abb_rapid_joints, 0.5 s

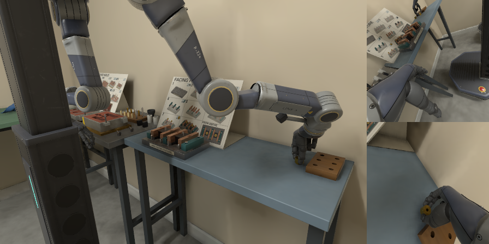R joints 41 35 0 42 38 -69 -83, 515 -435 843, 0 0 -100, 86 51 0, 21, tips 15 27 125, 24 63 126, 6 65 126, -10 40 66, -22 39 60. L joints 78 -13 30 93 24 -115 -151, 53 321 837, 0 0 -100, -70 71 0, 96, tips 15 12 123, 21 -106 124, 4 -106 125, -13 -107 122, -28 -104 102. Torso joints 735. Base. Camera -251 -640 1203, 68 67 -30, 69 -72 -4
T_ROB_R: MoveAbsJ [40.8,35.1,-0.3,41.9,38.0,-68.6,-83.1], vmax, fine, tool0;
T_ROB_R: g_MoveTo 21.5;
T_ROB_R: Set_thumb [15.3,27.4,125.0];
T_ROB_R: Set_index [23.6,62.7,126.3];
T_ROB_R: Set_middle [6.3,65.1,125.8];
T_ROB_R: Set_ring [-9.8,40.4,66.3];
T_ROB_R: Set_little [-21.6,39.3,59.9];
T_ROB_L: MoveAbsJ [78.1,-12.7,29.6,93.0,23.7,-115.0,-150.9], vmax, fine, tool0;
T_ROB_L: g_MoveTo 96.0;
T_ROB_L: Set_thumb [15.1,12.0,123.1];
T_ROB_L: Set_index [21.1,-105.7,124.2];
T_ROB_L: Set_middle [4.0,-106.2,125.3];
T_ROB_L: Set_ring [-12.5,-106.9,121.5];
T_ROB_L: Set_little [-28.1,-104.4,102.2];
Set_torso [734.7];
Set_base [0.0,0.0,0.0];

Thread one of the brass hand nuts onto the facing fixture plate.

T_ROB_R: MoveAbsJ [40.9,35.1,-0.3,42.0,37.9,-68.7,-83.1], vmax, fine, tool0;
T_ROB_R: g_MoveTo 3.4;
T_ROB_R: Set_thumb [17.3,48.8,117.9];
T_ROB_R: Set_index [22.7,52.7,122.0];
T_ROB_R: Set_middle [5.5,55.3,121.1];
T_ROB_R: Set_ring [-9.7,40.3,60.5];
T_ROB_R: Set_little [-20.4,39.3,55.1];
